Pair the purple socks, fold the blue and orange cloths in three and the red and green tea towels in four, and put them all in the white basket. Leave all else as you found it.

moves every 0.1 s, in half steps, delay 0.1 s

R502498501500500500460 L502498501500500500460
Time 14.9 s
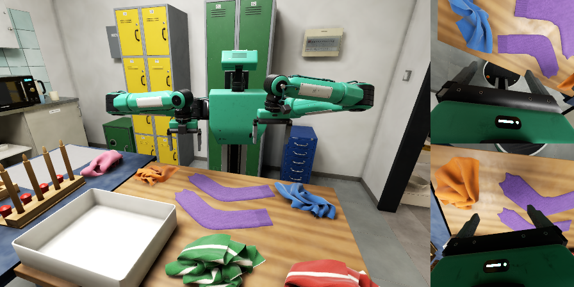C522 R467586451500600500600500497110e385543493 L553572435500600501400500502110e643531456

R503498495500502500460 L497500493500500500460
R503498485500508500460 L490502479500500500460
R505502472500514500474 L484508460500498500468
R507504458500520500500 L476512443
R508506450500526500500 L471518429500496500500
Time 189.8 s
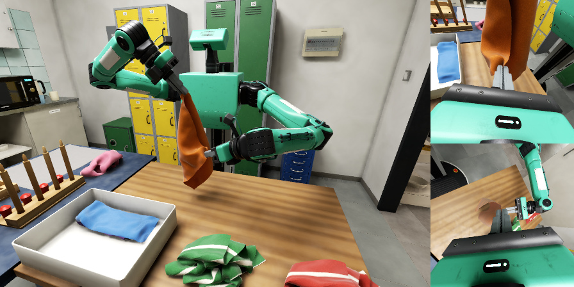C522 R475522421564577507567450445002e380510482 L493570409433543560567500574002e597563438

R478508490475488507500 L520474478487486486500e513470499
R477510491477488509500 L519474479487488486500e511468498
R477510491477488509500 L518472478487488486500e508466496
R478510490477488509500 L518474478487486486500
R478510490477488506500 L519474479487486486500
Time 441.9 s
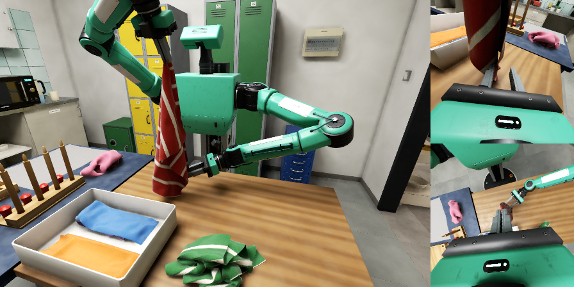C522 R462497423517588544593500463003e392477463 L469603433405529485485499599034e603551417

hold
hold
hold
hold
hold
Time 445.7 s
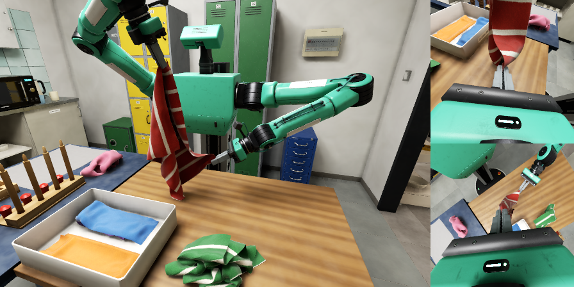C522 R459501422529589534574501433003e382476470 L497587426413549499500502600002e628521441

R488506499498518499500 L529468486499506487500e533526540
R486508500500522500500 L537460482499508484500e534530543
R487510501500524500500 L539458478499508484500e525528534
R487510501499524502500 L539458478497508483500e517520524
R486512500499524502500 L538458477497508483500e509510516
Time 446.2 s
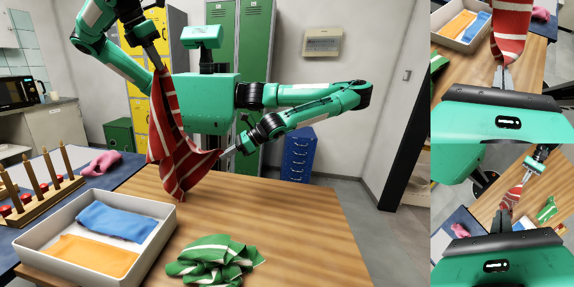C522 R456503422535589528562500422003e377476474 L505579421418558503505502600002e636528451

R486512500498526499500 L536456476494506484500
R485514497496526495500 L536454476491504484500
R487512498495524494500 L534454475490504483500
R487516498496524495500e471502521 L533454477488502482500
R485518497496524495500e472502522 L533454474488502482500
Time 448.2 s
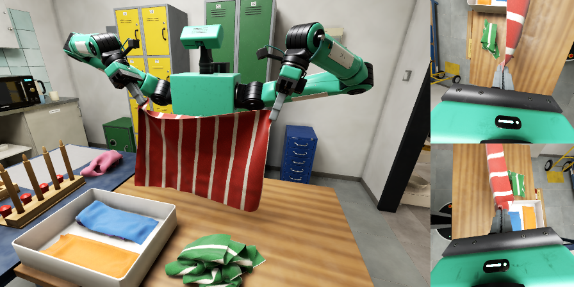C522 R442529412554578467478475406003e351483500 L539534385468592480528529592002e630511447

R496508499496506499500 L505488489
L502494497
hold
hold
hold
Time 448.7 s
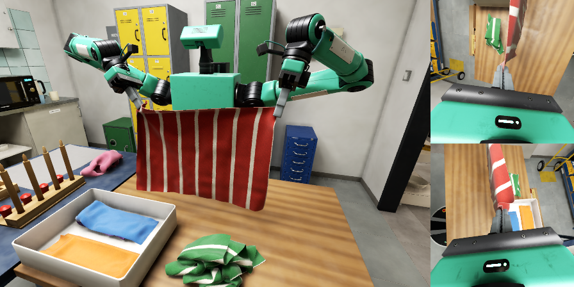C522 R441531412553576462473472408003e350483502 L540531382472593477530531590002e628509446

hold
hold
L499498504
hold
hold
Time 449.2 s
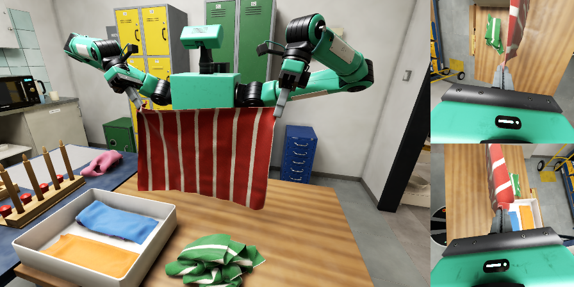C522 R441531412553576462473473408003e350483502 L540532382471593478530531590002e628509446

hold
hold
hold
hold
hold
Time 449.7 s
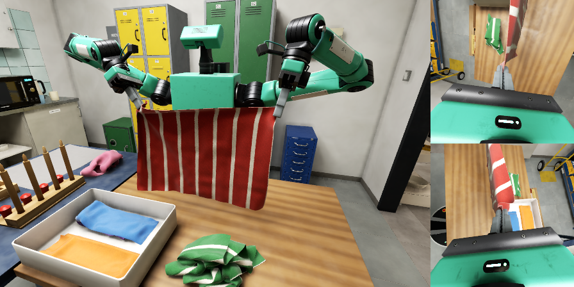C522 R441531412553576462473473408003e350483502 L540532382471593478530531590002e628509446

hold
hold
R497504498 L498502499
R496512495498500499500 L499506494
R495522489497500501500 L499512487
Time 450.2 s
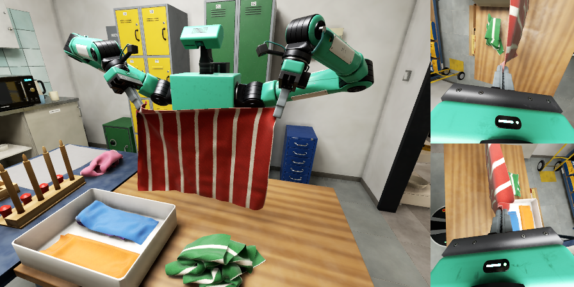C522 R441532411553576462473472408003e350483502 L540532382471593478530531590002e628509446

R495528487 L499516484
R495534487496500502500 L499520487
R495540489494500501500 L498524489497500501500
R495542494 L498526492
R495542497e502508487 L499526494e498500499
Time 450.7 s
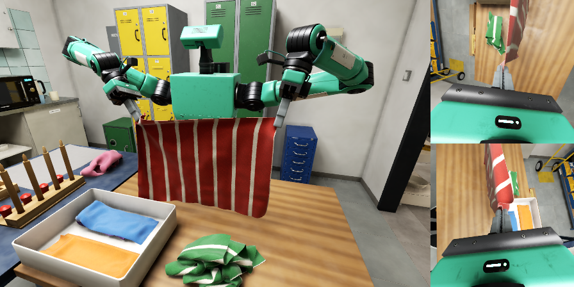C522 R440543407552575460474469409003e349487498 L540539378471593477530532590002e628511445

R497542501 L499528502501500498500
R502540508503502499500 L502530508
R504536522 L505532521503500499500
R507528532503500499500 L509528533
R510520541503500499500 L510520541503500499500
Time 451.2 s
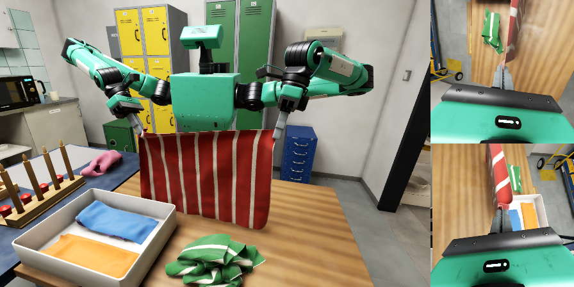C522 R440553410553575461473471408003e349488497 L540547381472594478530530591002e630514447

R511516544503500499500 L511516544504500498500
R509520543504500501500 L510518541504502498500
R508524537506500499500 L510524538506502499500
R509528536506500499500e499498502 L509528536506500499500
R509532536506500499500e501498498 L509530536506500499500
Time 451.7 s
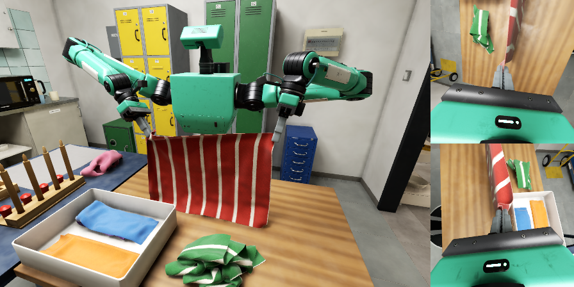C522 R443559420553576464473475407003e349487499 L543553391473595482530526592002e635520452

R509532536506500499500e495510497 L509530536504500498500
R508532535506500499500e487524494 L509532533504500498500
R507534532504500498500e484532491 L507532532506500499500
R506534531504500498500e484536491 L506532531507500497500
R506536531506500499500e485538490 L507534529507500497500
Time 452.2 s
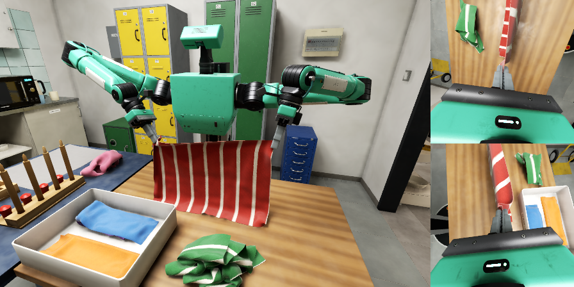C522 R446569428555577467472479406003e346492498 L546562399474596487530521593002e638525456

R507536529506500499500e485538490 L508536530
R508536530506500499500e491528489 L508534530504502498500
R508534530506500499500e490528490 L508534530506502499500
R507534532506500499500e490534490 L508534530506500499500
R506534531504500498500 L508534530506500499500
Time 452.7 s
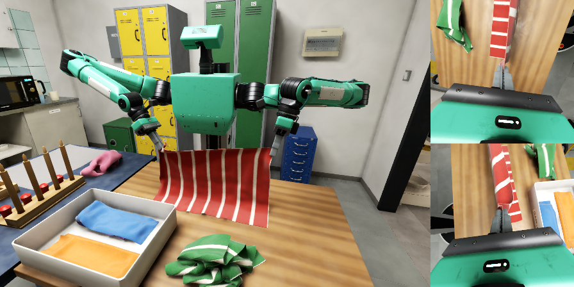C522 R448577435555578471472484405003e344499496 L548571406475596491531517594002e640529459

R507532532507500497500 L507532532507500497500
R508532535509500497500e491528492 L508532535509500497500
R509532536509500497500e488542492 L509530536509500497500
R509532536509500497500e491538492 L509530536509500497500
R509532536509500497500 L509530536509500497500
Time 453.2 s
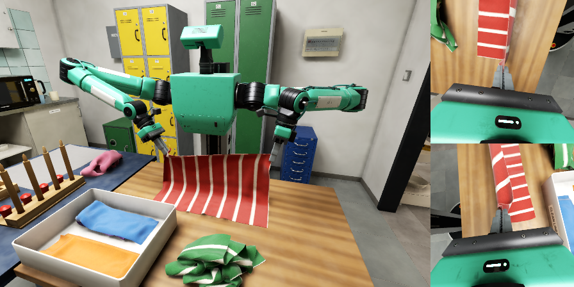C522 R450586443557578476472492404003e342507494 L550580414477597497531510595002e642533464

R509530536509500497500 L509530536511500495500
R511530537511500498500 L509530536511500495500
R508530537511500498500e497530491 L509530536511502498500
R508530537509500497500e489544498 L511528537511502498500
R508528537509500497500e492542497 L508526537509500497500
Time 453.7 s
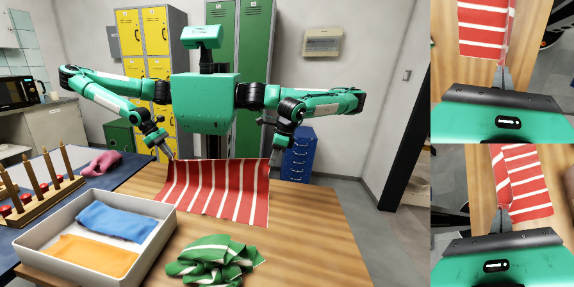C522 R453596453560579484472502404003e340516492 L553590424480598508532499595002e643537468

R509524533508500498500e498526492 L508522535509500497500
R508520527508500498500e502514489 L508518527508500498500
R507514522 L505514521507500497500
R503510517504500498500 L504510515
hold
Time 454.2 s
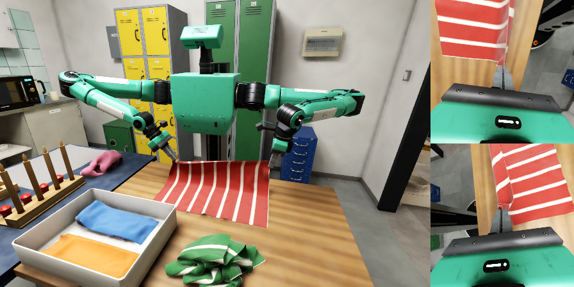C522 R455601459561579489472509404003e340521490 L555595430482597514531492595002e644539471

R499500504
L501498503
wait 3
L499498502
R499498497 L498496496503500499500
R497496491 L498494489506500499500
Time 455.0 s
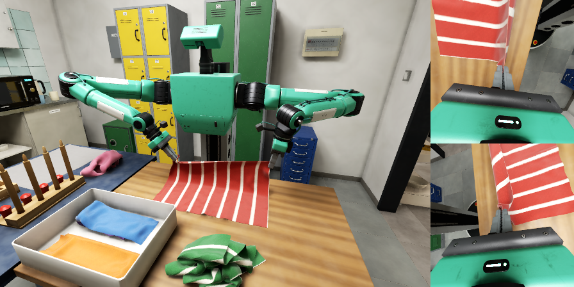C522 R455601460561578489472509405003e340521490 L555595430482597514531492595002e644539471

R495494482502500501500 L498492479509500501500
R494494477 L497492473510500500500
R493494471503500502500 L495492468512498501500
R491496467 L493494464512498501500
R489500466e507496490 L494500462510500500500
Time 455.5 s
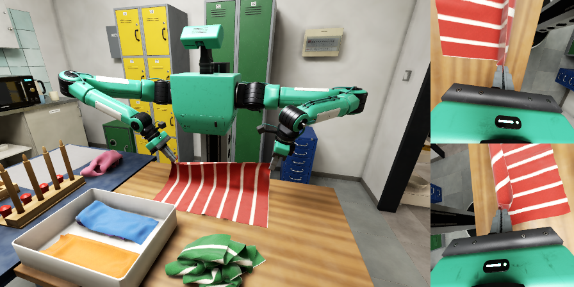C522 R454600454561579490472510405003e341520489 L554594424482596521531485594002e642535464

R489504466501500503500 L493504464507500500500
R489508466 L493510464507500500500
R491510467501498503500 L492514465506500502500
R491512467 L491518467504500501500
R490514469501500503500 L493520468504498501500
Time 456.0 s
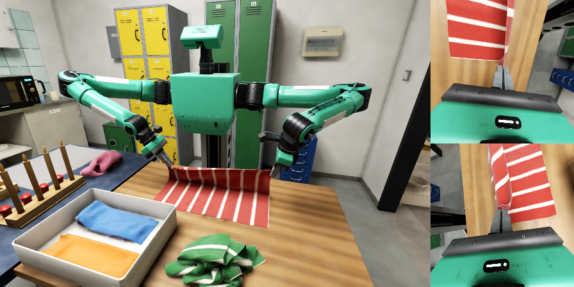C522 R451602443559580492472511404003e343521485 L552597413481594530531477592002e636530451

R489516470 L493520468506498499500
R492514470501500503500 L493520468506500499500
R492514470 L492522470504500501500
R489516470e507508486 L492522470504498501500
R488516472499500502500 L492522470504498501500
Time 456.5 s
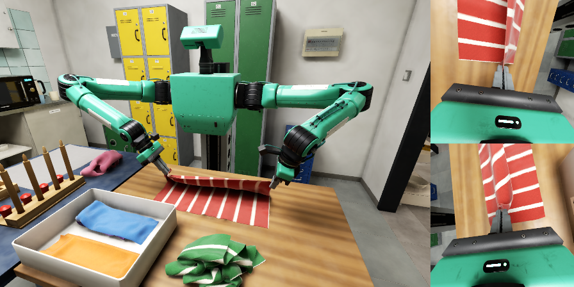C522 R449606435558581493472511405003e344524481 L550603404481592534530472591002e630528442

R489516473498500503500 L492522470504500501500
R489518473 L492526473506500502500
R489518473 L492526473504500501500
R491518474499500502500 L492526473504500501500
R491518474 L491526474504498501500
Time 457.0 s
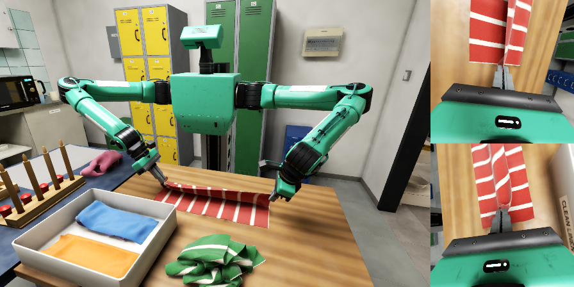C522 R447611427557582492472510404003e346526479 L548609397480590538530468590002e625529435

R490520476499500502500 L493528475506498499500
R490522479501500503500 L493530478504500498500
R492520483 L494526481
R495516487 L494520484503500499500
R496512492499500502500 L495514489
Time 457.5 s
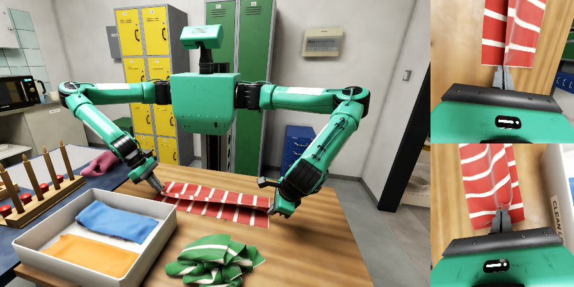C522 R445616421555583492472510404003e348531476 L546618390480589542530465589002e618531428

R496510495 L497510493
hold
hold
R499498502 L501498503
L501498503501500498500
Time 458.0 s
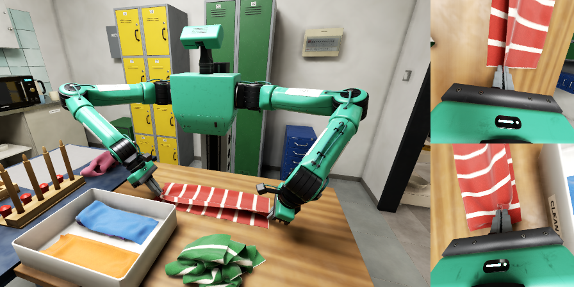C522 R445619419555583492472509404003e348532475 L545620388480588543530464588002e616532426

hold
hold
hold
R498498503499500502527 L500498500500500500520
R496498502 L500500500
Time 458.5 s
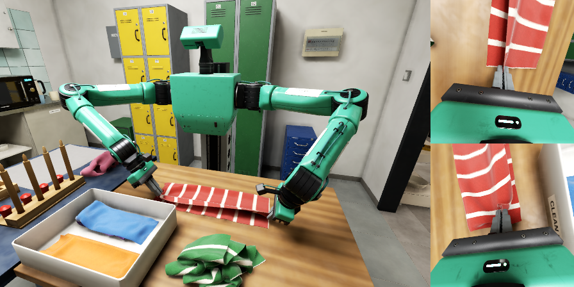C522 R445619419555583492472509404013e348532474 L545620388480588543529463588013e616532426

R496498502 L498500499
R494498501 L498500499
R493498503 L497498498
R493498503 L498498499
R492498504 L499496497
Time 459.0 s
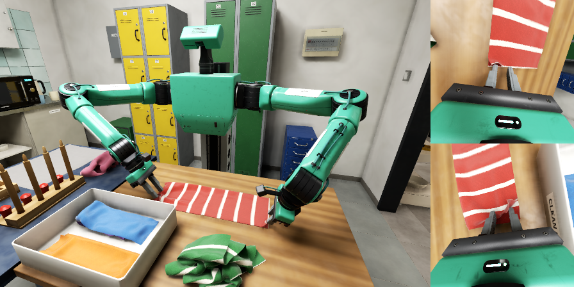C522 R443619419554584492472508404030e348532475 L545621387480588543529463588022e615533425

R492496502
R493496503 L500494500
R493496503
L501494503
L501494503
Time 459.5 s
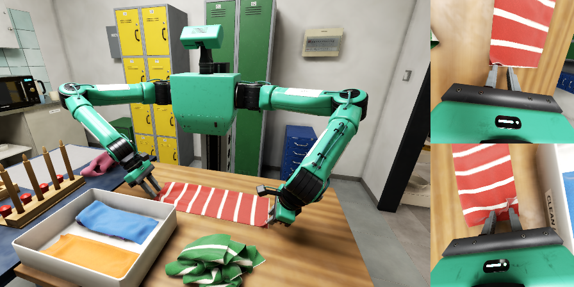C522 R442618419554584492472508404030e347532477 L545620386480588543529463588022e615533425

R499498502
hold
hold
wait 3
R501496503
hold
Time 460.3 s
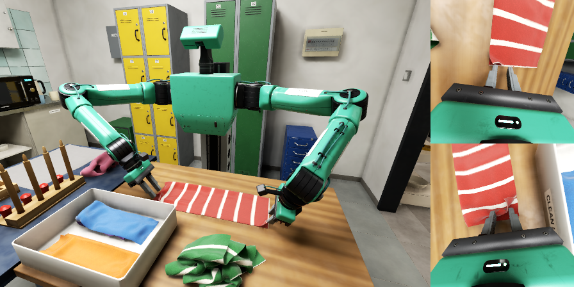C522 R441618419554584492472508404030e347532477 L546620386480588543529463588022e615532425

hold
hold
R492494504 L503492499e495490497
R484488506 L505486496e497492498
R475480507 L508476496e498492499
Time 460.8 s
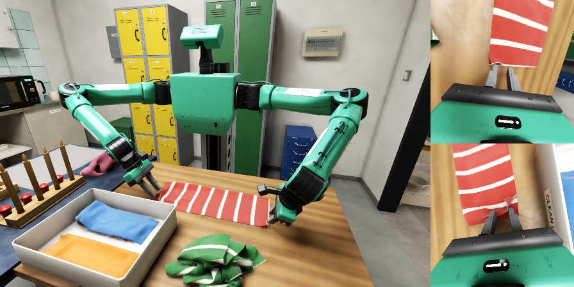C522 R441617419554584492472508404030e346532477 L546619386480588543529463588022e615532425

R472472510502502501500 L508470496
R477464509505506506500 L507462497496494495500
R488458504510508514500e510452492 L502458504492490490500
R499454502512510518500e523442477 L497456515491486489500
R507456500514512519500e530440470 L494458523492484487500
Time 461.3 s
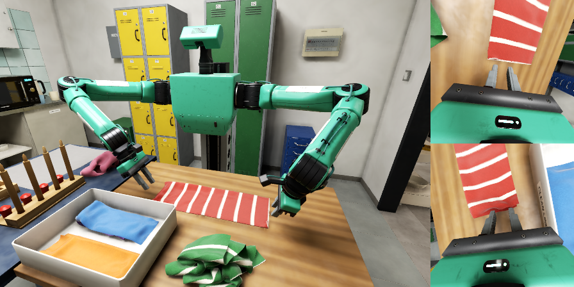C522 R435609420548587493467511406030e344525481 L547610385483590539523465591022e617528428

R513462499512512518500e535448466 L492464526492486487500
R516468499511510515500 L489472526494490491500
R513478499508506510500 L490480522497492493500
R511484498504504508500 L493486517496496495500
R506492502 L495492511
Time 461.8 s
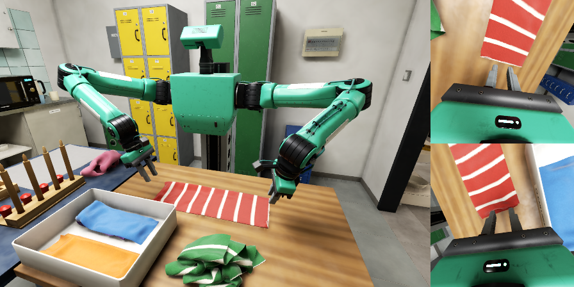C522 R439601420536593498457514411030e352513475 L545603391487594532511469594022e621524432

L498496506500500500500
L499496502
R499498502
hold
hold
R506500499502506501528 L496498509498494499536
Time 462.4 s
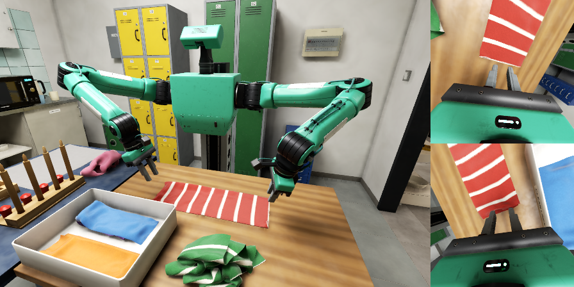C522 R439600419535594498457514411030e353511473 L545602392487594532510469595022e621524432

R511500495503512502500 L492500519495488497500
R516498491507518505500 L486500527492480497500
R521498490507524507500 L483498532491476496500
R528500488509528508500 L479498537489472495500
R532502486510530510500 L476500542487468494500
